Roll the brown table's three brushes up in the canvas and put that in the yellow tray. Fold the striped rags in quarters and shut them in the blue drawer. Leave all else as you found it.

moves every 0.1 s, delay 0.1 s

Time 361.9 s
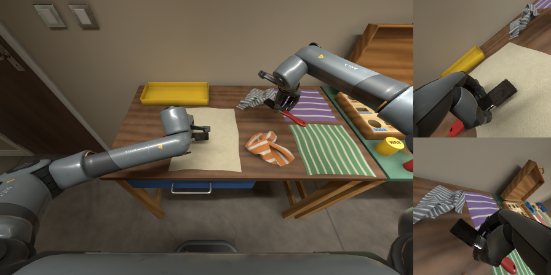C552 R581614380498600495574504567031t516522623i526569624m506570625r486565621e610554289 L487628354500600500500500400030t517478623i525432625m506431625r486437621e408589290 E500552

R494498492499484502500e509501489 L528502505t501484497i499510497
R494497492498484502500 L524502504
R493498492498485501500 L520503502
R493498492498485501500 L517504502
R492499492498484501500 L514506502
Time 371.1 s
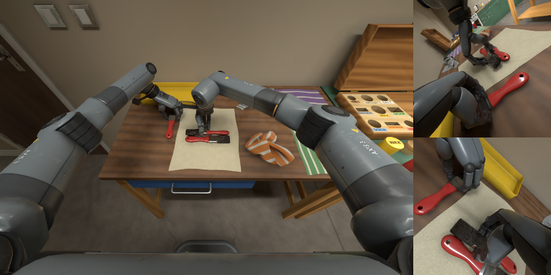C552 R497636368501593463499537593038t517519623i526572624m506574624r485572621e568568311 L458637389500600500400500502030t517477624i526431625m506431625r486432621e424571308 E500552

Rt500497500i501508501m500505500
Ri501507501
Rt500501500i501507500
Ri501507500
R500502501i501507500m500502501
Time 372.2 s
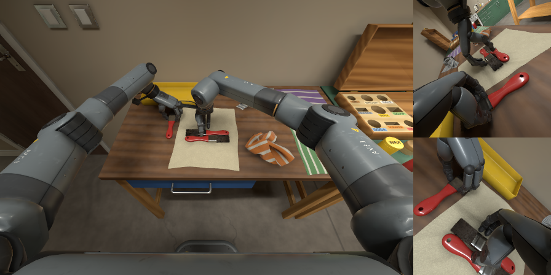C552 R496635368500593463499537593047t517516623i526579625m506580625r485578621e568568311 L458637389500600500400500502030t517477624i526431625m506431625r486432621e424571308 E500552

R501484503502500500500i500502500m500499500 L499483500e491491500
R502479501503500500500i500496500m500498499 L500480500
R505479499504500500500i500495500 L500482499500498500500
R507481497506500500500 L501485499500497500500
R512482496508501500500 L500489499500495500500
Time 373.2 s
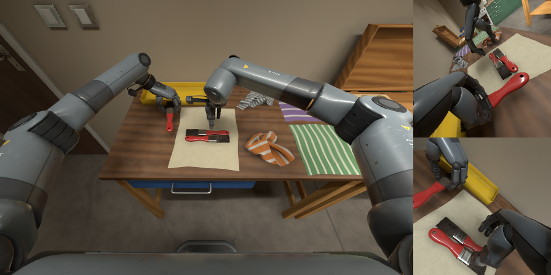C552 R511617364500599485500515599046t517516623i526579625m506578624r485578621e592559304 L459624388500600500401500488030t517478624i525431625m506431625r486432621e411568304 E500552

R544487483508501500500e543491471 L502496495500493500500
R545490481508501500500 L502497495500493500500
R538493484506500500500 L502498495500494499500
R527495488504500499500 L502499496500496499500
R514498494
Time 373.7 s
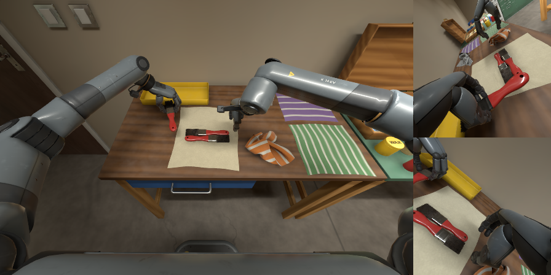C552 R532611355500600499501501600046t517516623i526579625m506578624r485578621e611553288 L460622385500600500403500476030t517478624i525431625m506431625r486432621e405568300 E500552

Lt500483496
hold
hold
R502499499 L503498497500496500500e495496498
R503499498 L506497495500492501500
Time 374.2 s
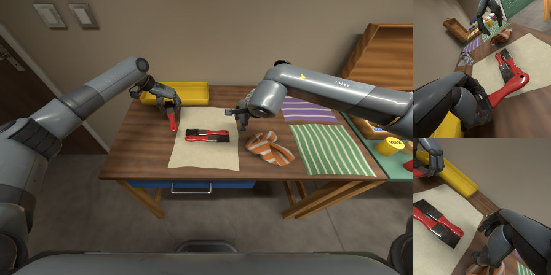C552 R535611354500600500501500600046t517516623i526579625m506578624r485578621e612552287 L460622385500600500403500474030t516478624i525431625m506431625r486432621e405568299 E500552

R504499497 L508498493500488501500
R506499496 L511499491500485500500
R506498496 L512498490500483500500t502487497i499508498m500505499
R506499496 L513498490501483500500t501495499i500505499m500504499r500501500
R506499497 L514500490500484500500t500510504i500497502m500500501
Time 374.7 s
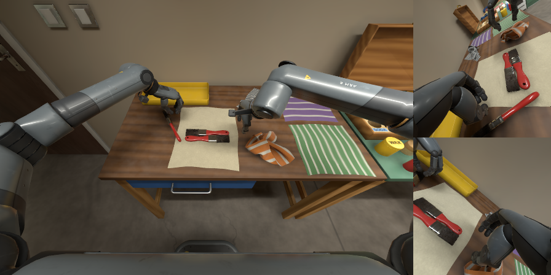C552 R537610353500600500501500600046t517516623i526579625m506578624r485578621e614551284 L465621381499600500413499450005t518461620i525441623m506436623r486435621e398567294 E500552

R505499498 L511499492500488499500t499507504i500499502m500502501r500504500
L505499497500494499500t499504502i500500501m500503501
Lt500497500i500504500m500504500r500504500
L500501500t500495500i500504500m500505500r500504500
Li500504500m500505500r500504500
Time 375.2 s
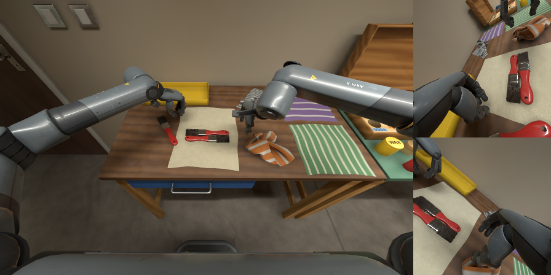C552 R539610352500600500501500600046t517516623i526579625m506578624r485578621e615550283 L469621378500600500421500438008t517465623i524443624m506440624r486439621e397567293 E500552

L500500500t500497500i500505500m500505500r500504500
Lt500502500i500499500m500498500r500499500
L496499499t500509500i501490500m500491500r499492500
L491500498500502500500t500514500i502484500m500486500r499488500
L485502497500503500500t500517500i502482500m500487500r499485500
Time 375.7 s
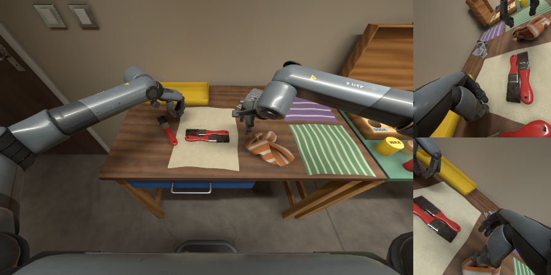C552 R539610352500600500501500600046t517516623i526579625m506578624r485578621e615550283 L468621378500600500421500439012t517468623i525440624m506439624r486438621e396567292 E500552

L482503496500503500500t500518500i502481500m500484500r499484500
L481504496500504500500t500514500i501486500m500485500r499486500
L483505496500504500500
L485505497500504500500
L488505497500504500500
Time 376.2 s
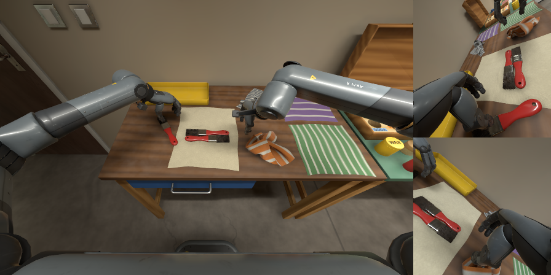C552 R539610352500600500501500600046t517516623i526579625m506578624r485578621e615550283 L459623376500600500417500444054t517488624i527418625m506417624r484418621e392567288 E500552

L490507498500504500500
L492507499500504500500
L495508499500503500500
L496509499
L497511499500501500500
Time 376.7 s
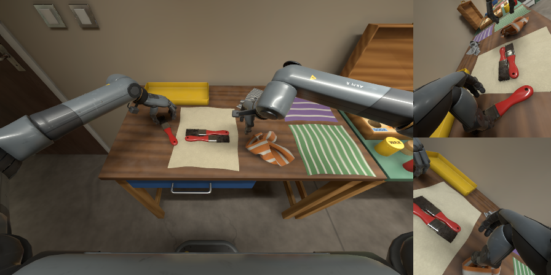C552 R539610352500600500501500600046t517516623i526579625m506578624r485578621e615550283 L454627375500600500413501450056t517489624i527418625m506417624r484417621e392568287 E500552

L498512499
L498512500500501501500
L499510500
L500509500
L500509500
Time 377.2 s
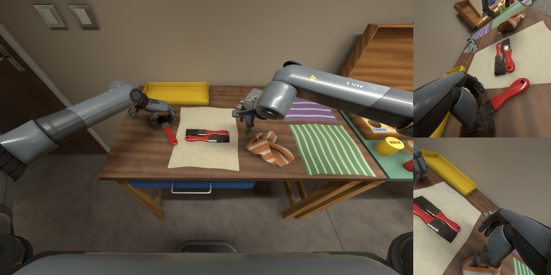C552 R539610352500600500501500600046t517516623i526579625m506578624r485578621e615550283 L453634375500600500413500451056t517489624i527418625m506417624r484417621e393571287 E500552

L500509500
L500509500
L500507500
L500505499
hold
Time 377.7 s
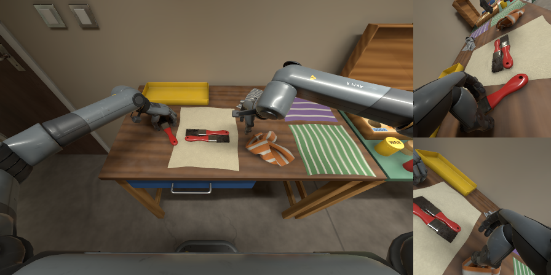C552 R539610352500600500501500600046t517516623i526579625m506578624r485578621e615550283 L453638375500600500413500451056t517489624i527418625m506417624r484417621e393572287 E500552

L500501500
hold
hold
L500500500t500497500i500502500m500502500r500502500
L499501501t500494500i500505500m500505500r500505500
hold
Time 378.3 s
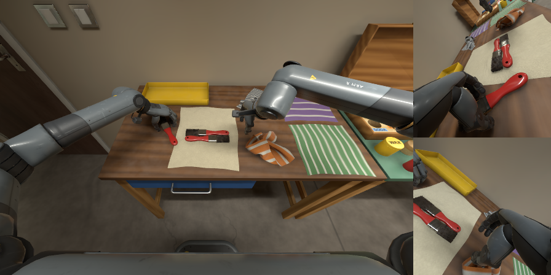C552 R539610352500600500501500600046t517516623i526579625m506578624r485578621e615550283 L453638375500600500413500451052t517488624i527420625m506419624r484419621e394573288 E500552

Lt500495500i500505500m500505500r500505500
Lt500496500i500505500m500505500r500505500
Lt500496500i500505500m500505500r500505500
Lt500496500i500505500m500505500r500505500
Lt500495500i500505500m500505500r500504500
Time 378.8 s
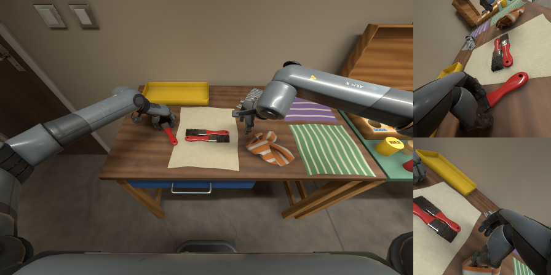C552 R539610352500600500501500600046t517516623i526579625m506578624r485578621e615550283 L453638376499600500413500451040t517484624i526427625m506427624r485427621e394573288 E500552

Lt500495500i500505500m500505500r500504500
Lt500495500i500505500m500505500r500504500
Lt500494500i500505500m500505500r500504500
Lt500499500i500501500m500505500r500504500
Lt500495499i500501500m500500499r500505500
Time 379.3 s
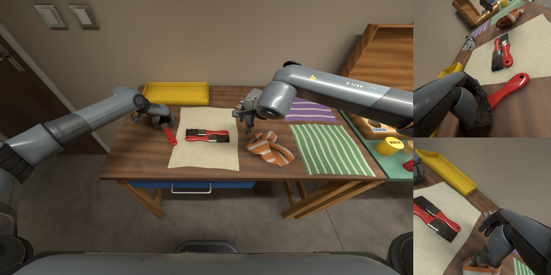C552 R539610352500600500501500600046t517516623i526579625m506578624r485578621e615550283 L453638376499600500413500451033t517482624i525433625m506433625r486433621e394573288 E500552

Lt501489498i500504499m500501499
Lt501484497i499507498m500502499r500501500
Lr500502500
L500501499t501485497i499508498m500504499r500502499
L500497499
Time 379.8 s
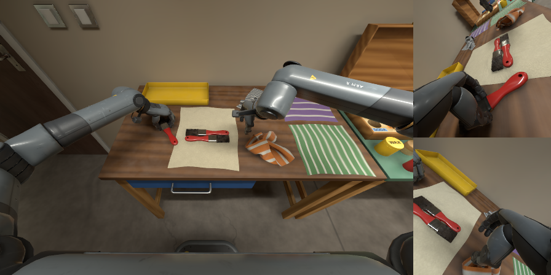C552 R539610352500600500501500600046t517516623i526579625m506578624r485578621e615550283 L453638375500600500413500451031t517480624i525433625m506433624r486434621e394573288 E500552

L501492499r500503499e497493500
L501487500
L501487499
L501487499
L500488499
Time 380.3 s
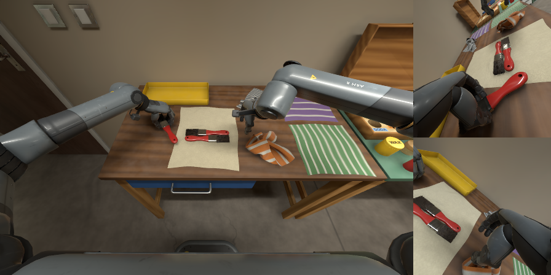C552 R539610352500600500501500600046t517516623i526579625m506578624r485578621e615550283 L453633375500600500413500451031t517480623i525433625m506433624r486434621e392569287 E500552

L500492500
hold
hold
hold
R501500499 L504499499500497500500
R503499498 L509498497500493500500
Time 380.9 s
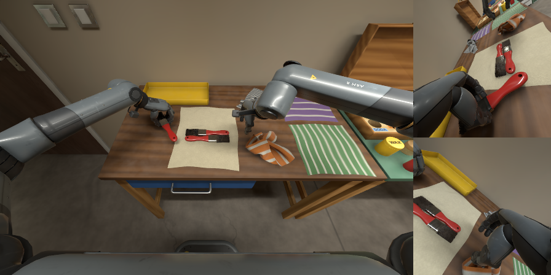C552 R539610352500600500501500600046t517516623i526579625m506578624r485578621e615550283 L454631375500600500414500450031t517480624i525433625m506433624r486434621e392569287 E500552

R504499497 L514497495500489500500
R505499496 L517496495500486500500
R506499496 L518496495500485500500
R506499497 L519497494500485499500
R505499497 L521497494500484499500
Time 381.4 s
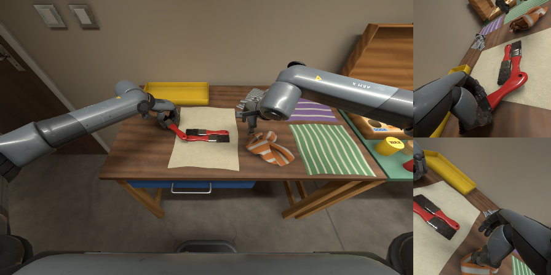C552 R541610350500600500501500600046t517516623i526579625m506578624r485578621e617549280 L462629372499600500427500432031t517480623i525433625m506433624r486434621e391570286 E500552

R505499497 L521498494500484500500
R506499497 L521499494500485500500
R506499497 L521499494500485500500
R505499497 L524499494500485500500
R505499497 L525500493500485500500
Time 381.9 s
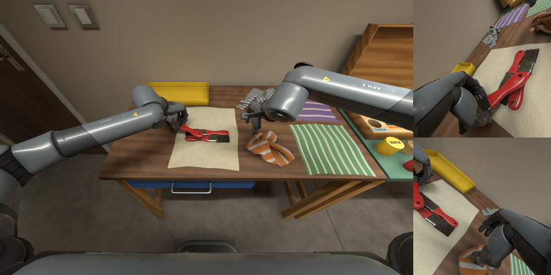C552 R544609349500600500501500600046t517516623i526579625m506578624r485578621e619547277 L474628369500600500450500414031t517480623i525433625m506433624r486434621e396576288 E500552

R506499497 L528500492500484500500
R506499496 L531500491500484500500
R505499496 L532501491500485500500t500485497r500502499e524513512
R505499497 L530501492500485500500
R506499497 L526501493500485500500
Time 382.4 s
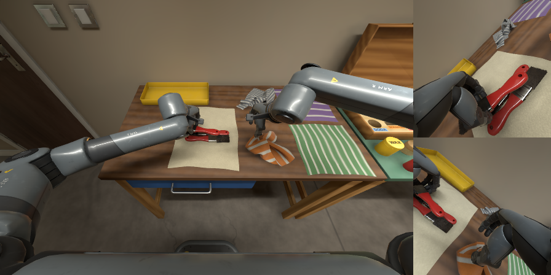C552 R547609347500600500501500600046t517516623i526579625m506578624r485578621e621545274 L489629365500600500477500403031t517480623i525433625m506433624r486434621e408585294 E500552

R506499497 L520502494501486500500
R505499497 L512503496501489500500
R505499496 L505504498500493500500
R505500496 L501506499499496500500
R505500497 L500508500
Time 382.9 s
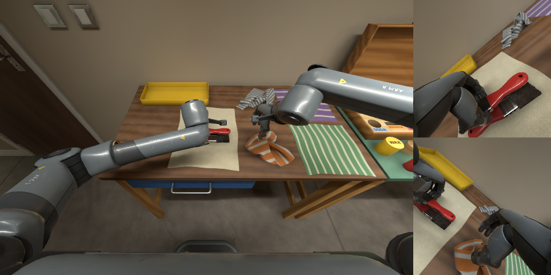C552 R550609345500600500501500600046t517516623i526579625m506578624r485578621e622544270 L497631363500600500498500400031t517480623i525433625m506433624r486434621e416589296 E500552

R504499498 L500507500
R503499498 L500505500
hold
hold
L499500500
